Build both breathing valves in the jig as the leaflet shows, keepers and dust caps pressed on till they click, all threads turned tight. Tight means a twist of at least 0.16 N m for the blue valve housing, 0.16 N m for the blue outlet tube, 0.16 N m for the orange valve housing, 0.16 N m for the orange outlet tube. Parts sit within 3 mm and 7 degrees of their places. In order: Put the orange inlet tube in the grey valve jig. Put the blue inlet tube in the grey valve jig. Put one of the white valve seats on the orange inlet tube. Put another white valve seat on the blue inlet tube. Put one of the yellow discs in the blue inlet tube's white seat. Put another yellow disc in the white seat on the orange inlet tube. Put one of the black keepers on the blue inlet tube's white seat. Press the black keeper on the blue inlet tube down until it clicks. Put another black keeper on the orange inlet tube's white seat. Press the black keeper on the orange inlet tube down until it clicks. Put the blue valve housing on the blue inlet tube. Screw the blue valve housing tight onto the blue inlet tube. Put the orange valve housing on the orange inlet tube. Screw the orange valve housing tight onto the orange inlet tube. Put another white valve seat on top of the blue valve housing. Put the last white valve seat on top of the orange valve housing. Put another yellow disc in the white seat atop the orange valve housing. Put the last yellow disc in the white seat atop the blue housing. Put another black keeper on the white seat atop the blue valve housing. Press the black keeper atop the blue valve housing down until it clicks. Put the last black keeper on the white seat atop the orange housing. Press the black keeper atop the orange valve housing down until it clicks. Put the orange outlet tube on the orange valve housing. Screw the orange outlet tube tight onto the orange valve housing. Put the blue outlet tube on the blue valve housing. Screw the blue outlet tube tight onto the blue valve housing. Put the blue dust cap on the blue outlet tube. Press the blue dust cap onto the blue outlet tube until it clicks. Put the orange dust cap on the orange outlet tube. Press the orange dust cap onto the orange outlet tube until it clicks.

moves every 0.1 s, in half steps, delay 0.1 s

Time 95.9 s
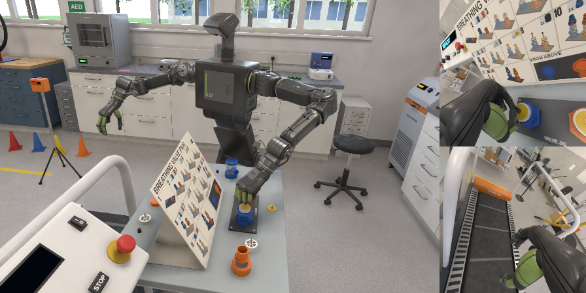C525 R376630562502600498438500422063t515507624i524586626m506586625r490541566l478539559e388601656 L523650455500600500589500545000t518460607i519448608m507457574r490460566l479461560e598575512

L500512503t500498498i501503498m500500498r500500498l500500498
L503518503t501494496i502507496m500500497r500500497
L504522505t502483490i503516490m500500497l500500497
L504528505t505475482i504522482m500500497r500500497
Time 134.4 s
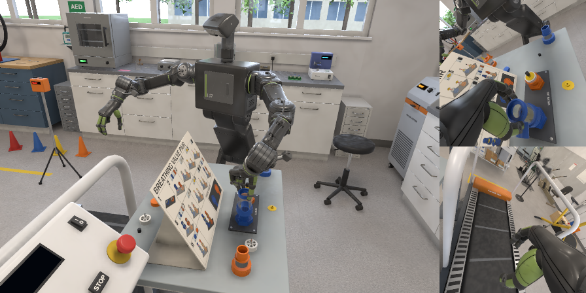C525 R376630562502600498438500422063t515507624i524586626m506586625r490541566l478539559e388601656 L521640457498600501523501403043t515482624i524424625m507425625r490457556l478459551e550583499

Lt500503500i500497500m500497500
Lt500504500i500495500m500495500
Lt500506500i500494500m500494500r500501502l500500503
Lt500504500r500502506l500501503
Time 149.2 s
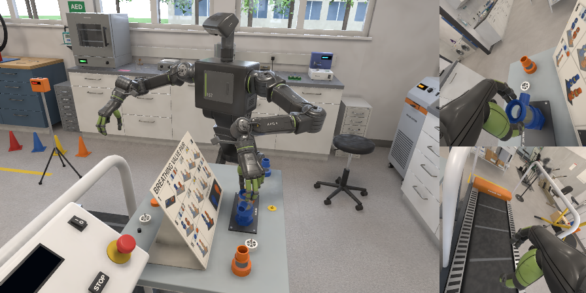C525 R376630562502600498438500422063t515507624i524586626m506586625r490541566l478539559e388601656 L523640457500600500468500595049t515485624i524421625m506421625r490460566l479461560e588591508

L501500502500500500500
Lt500498500i500502500m500502500
Lt500495500i500505500m500505500
hold
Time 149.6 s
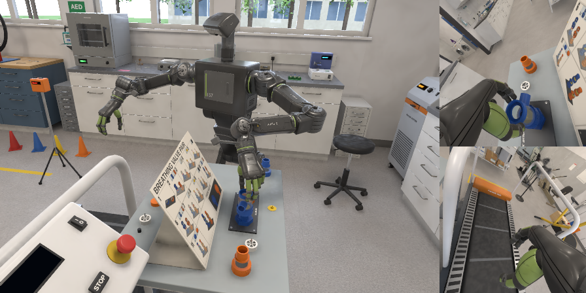C525 R376630562502600498438500422063t515507624i524586626m506586625r490541566l478539559e388601656 L523641457500600500468500595047t515484624i524423625m506423625r490460566l478461560e588591508

Lt499500500i500505500m500505500
Lt500498500i500501500m500501500l501500499
L501498502500532500500t500490499i499503500m500503499r500500498l501500498
L501500502501576502500t501482497i499505499m500505498r500500497l501500497
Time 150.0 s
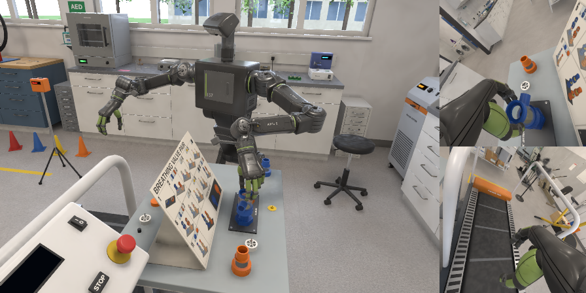C525 R376630562502600498438500422063t515507624i524586626m506586625r490541566l478539559e388601656 L523641456500600500478500597045t515484625i524425625m506424625r490460566l479461559e590590509

L504500502501600502500t501481497i499507499m500508498
L504500502501606502500t501481497i500509499m500509498r500500497l500500497
L503500500501598502500t500482497m500510498r500500497e540476524
L502498499501586502500l501500498
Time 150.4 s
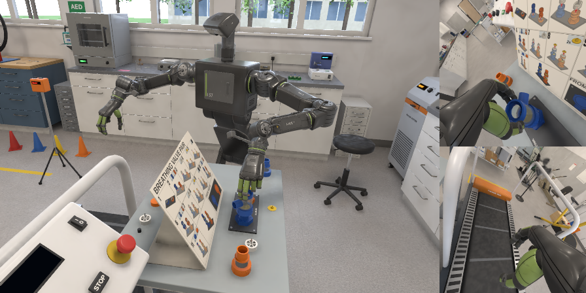C525 R376629562502600498438499422063t515507624i524586626m506586625r490541566l478539559e388601656 L523641457500600501550499587042t516482625i524425626m506424625r490460562l479460556e602586515

L500498497500576503500i499509498r500500497l501499498
L500498497500574503500
L502498499498574501500r500499497l500500498
L500498500498576501500l500500498
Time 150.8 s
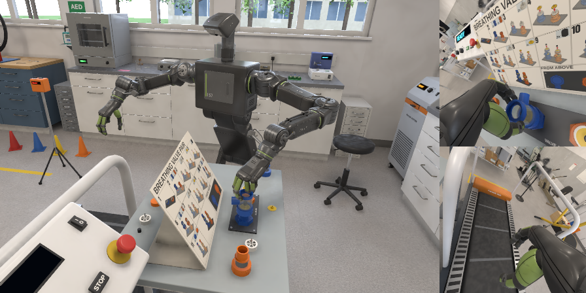C525 R376630562502600498438500422063t515507624i524586626m506586625r490541566l478539559e388601656 L523641456500600500588500547042t516482625i524426625m506425625r490460559l479460554e601585515

L498498501500584500500
L497498500501592502500
L498498501501598502500t499482496r500499499l500499499
L498498501500604500500e401506454
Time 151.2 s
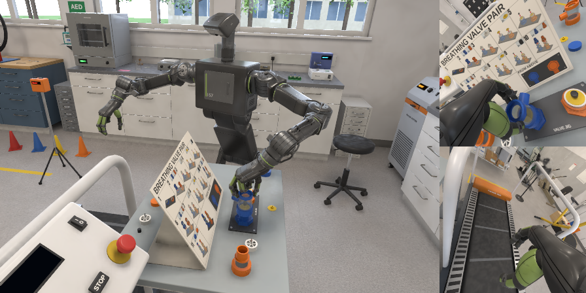C525 R376630562502600498438499422063t515507624i524586626m506586625r490541566l478539559e388601656 L522641456500600501598500482042t516482625i524426625m506425625r490459557l479460552e589590508

L497500503500608500500
L498498504500610500500r499499499l500499499e369484460
L501498504499610498500
L503498503499610498500
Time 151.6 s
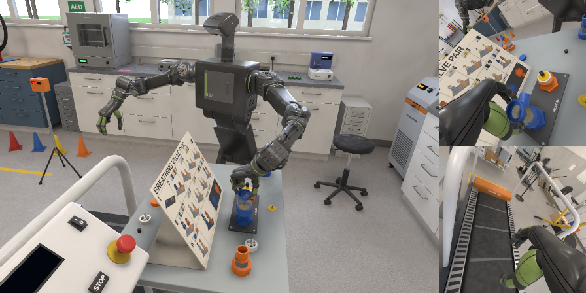C525 R376630562502600498438500422063t515507624i524586626m506586625r490541566l478539559e388601656 L522641456499600500555501416042t516482624i524426625m506425625r490458556l478458551e563587500

L501496504500586497500t500491499i499504500m500505499
L501496504500542497500t500501500i500501500m500501500r501500500l500501500
L505496503t500502500i500498500m500498500
L507496502499502498500t500504500i500496500m500496500
